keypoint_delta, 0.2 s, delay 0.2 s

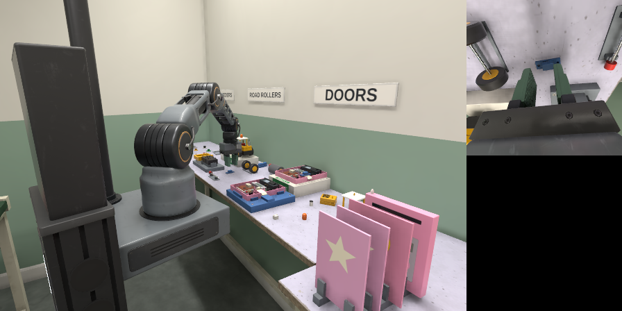R -18 336 1239, 0 100 0, -85 0 -53, 30. Base. Camera 385, -1 23 97, 100 2 0

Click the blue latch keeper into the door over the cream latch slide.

R498505499 B500500500
